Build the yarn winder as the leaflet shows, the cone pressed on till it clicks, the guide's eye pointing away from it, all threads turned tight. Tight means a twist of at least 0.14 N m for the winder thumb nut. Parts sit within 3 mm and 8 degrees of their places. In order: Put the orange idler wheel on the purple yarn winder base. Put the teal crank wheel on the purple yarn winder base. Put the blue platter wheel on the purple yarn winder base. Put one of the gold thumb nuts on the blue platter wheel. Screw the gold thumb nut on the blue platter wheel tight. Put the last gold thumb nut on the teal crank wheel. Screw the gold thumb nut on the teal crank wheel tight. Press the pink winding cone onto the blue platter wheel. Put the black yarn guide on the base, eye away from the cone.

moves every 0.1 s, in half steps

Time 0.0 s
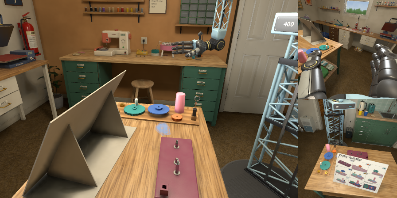C523 R555549564407516467465491593152t500408676i530590678m500590678r470590678e618428554

hold
Ri500503499r500503499
Ri500513494r500513494
Ri500520490r500520490
Ri500527483r500527483
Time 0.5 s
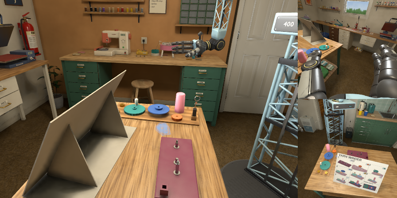C523 R555549564407516467465491593152t500408676i530606671m500590678r470606671e618428554

Ri500521485r500521485
Ri500514489r500514489
Ri500507494r500507494
hold
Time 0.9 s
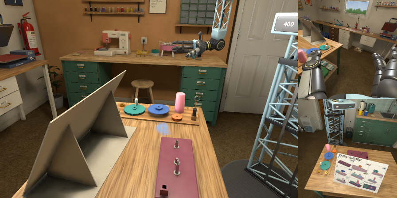C523 R555549564407516467465491593152t500407676i530624658m500590678r470624658e618428554

hold
R492498493501498498500t500504500m500497500
R480494483501496498500t500507500m500493500
R463486466503494497500t500510500m500490500
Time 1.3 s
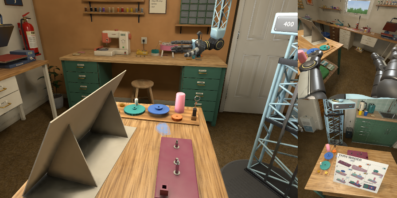C523 R552548562408517465464491593148t500413676i530624657m500584679r470624657e617427554

R447482451504490493500t500510499m500490499
R432476437505488491500t500509499m500490499
R424476430506486489500t500508500m500490500
R421472427508486490500t500507500m500490500
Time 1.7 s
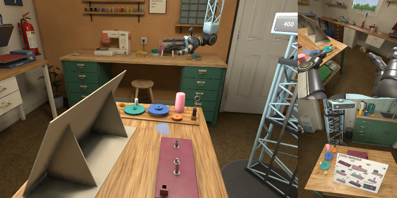C523 R538544549412524458455491589124t500424676i530624657m500571678r470624657e607419545

R421472427508486490500t500506500m500489500
R419474427506486489500t500507500m500489500e456456443
R418474429506484489500t500507500m500489500
R421474427505484491500t500508499m500489500
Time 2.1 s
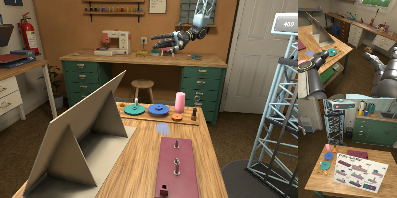C523 R521539533419532450445490583103t500431676i530624657m500558678r470624657e597410533

R421472427507486492500t500508499m500489500
R419472427508486490500t500509500m500489500
R421472427506486489500t500509500m500488500
R421474427506486489500t500510500m500495500
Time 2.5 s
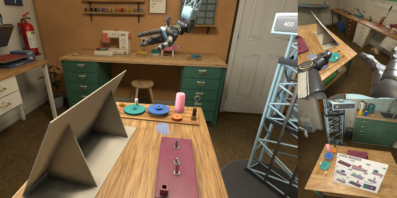C523 R505533518427539444436492577080t500441676i530624657m500544678r470624657e588403519

R421474427508486490500t500510500m500495500
R419474427508486490500t500509500m500496500e467480441
R419474427507486492500t500509500
R420474429505486491500t500505500m500499500
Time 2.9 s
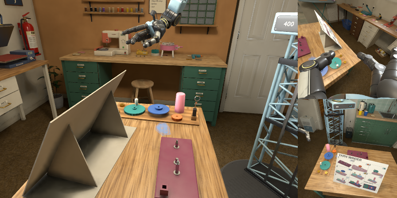C523 R488528503436546438428493569066t500451676i530624657m500540678r470624657e580400507

R419474427506486489500t500507499i500498502m500488498r500498502
R420474425508486490500t500501500i500501500m500499500r500501500
R420472425507486492500t500504500m500502500
R421476427507488492500e470506446
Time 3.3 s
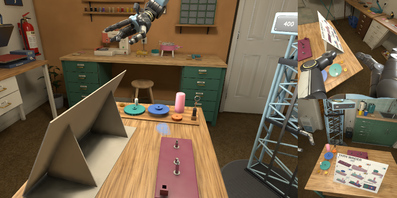C523 R471523487447553434421496561060t500455676i530625657m500538678r470625657e573399494

R420480429507490492500t500503500
R426488431505488491500
R434498438505488491500
R451510456506488494500
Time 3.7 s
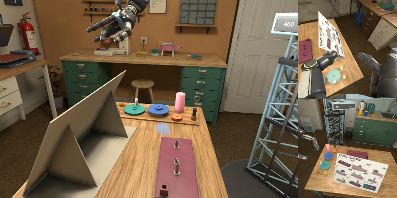C523 R456521474457559432415499553060t500457676i530624658m500540678r470624658e565404483

R472516476506490496500
R490514492503494497500
hold
hold
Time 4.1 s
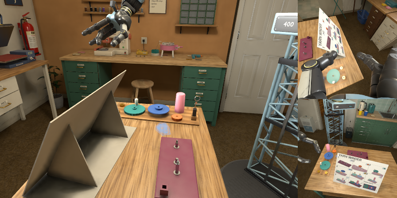C523 R454524472461562432413500550059t500457676i530624658m500540678r470624658e561409480

hold
hold
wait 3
R498500499
R496500499501500503500
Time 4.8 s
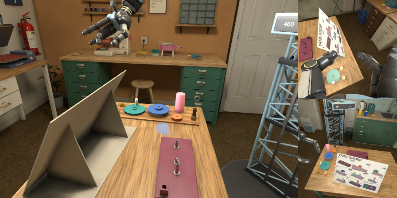C523 R454524472461561432413500550059t500457676i530624658m500540678r470624658e561409480

R496498501501500504500
R496496501502500507500
R493498502501500509500
R492498499503500511500
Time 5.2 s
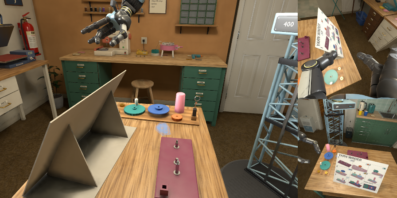C523 R453523472458560432413495550059t500457676i530624658m500540678r470624658e562408481

R489498501503502511500
R489496501504502514500
R489496503504502514500
R488498504506502515500
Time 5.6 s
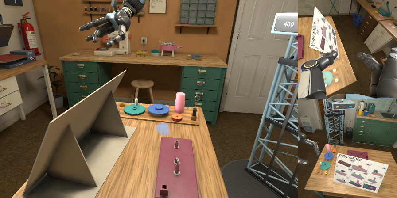C523 R450523472452558434415486550059t500457676i530624658m500540678r470624658e563408482

R485498506505502516500
R485498506507502517500
R487498506507504517500
R487498506509504518500e504492499
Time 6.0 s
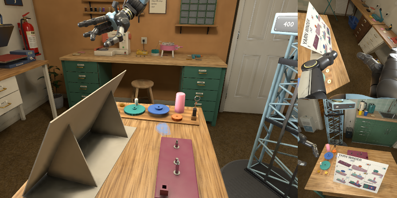C523 R447522474444555438418474550059t500457676i530624658m500540678r470624658e564407483

R489500509511504518500e503494499
R486498510513506519500
R487500513513506519500
R491500514513506517500
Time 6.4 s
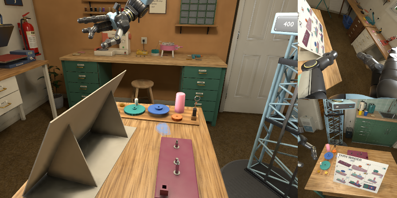C523 R444522476435552444424459550059t500457676i530624658m500540678r470624658e564406483

R492504516516506516500
R492506516518506515500
R494506519518508515500e508492507
R497508522519508513500e509492511
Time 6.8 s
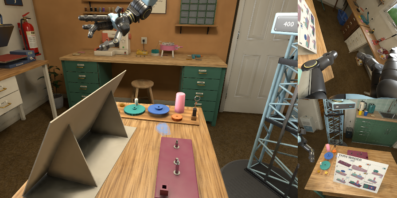C523 R442523479427550453431445547059t500457676i530624658m500540678r470624658e566404484

R501514528522508511500e508492509
R501518528525508508500e506494506
R504524531526510504500e506494506
R507528536527510501500e506496506
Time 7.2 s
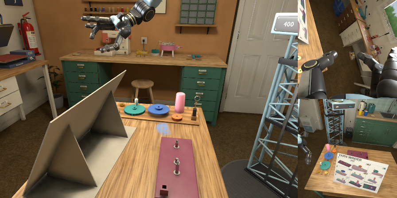C523 R442527486422552466438433541059t500457676i530624658m500540678r470624658e567403486

R511534542528510497500e504496506
R517540544530510493500e504498506
R523544544529510489500e504498506
R530548542530510487500e502500507
